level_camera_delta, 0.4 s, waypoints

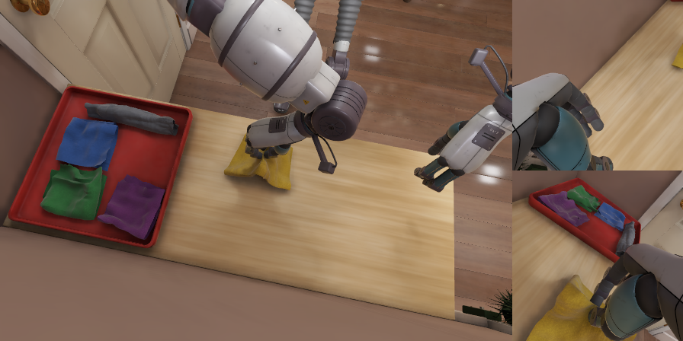R 47 672 252, 1 100 1, -98 0 18, 0, tips 24 54 151, 29 76 153, 5 67 154. L 409 588 204, 3 100 6, 50 -7 86, 40, tips 21 -28 153, 30 -88 154, 6 -88 154. Base. Camera 765, 3 96 29, 100 -3 0

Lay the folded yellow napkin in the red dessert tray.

R486442490500500500501t502525487i500483494m502489495 L500500500500500500501t500500500i500499500
